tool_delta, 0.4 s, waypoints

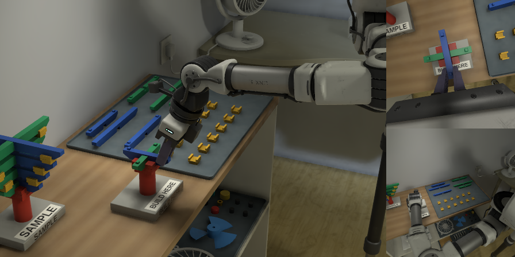R -59 693 1206, -35 93 15, 39 0 92, 13. Base. Camera 814, 0 46 89, 100 -1 0

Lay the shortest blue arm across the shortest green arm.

R499500503500500500515 B500500500
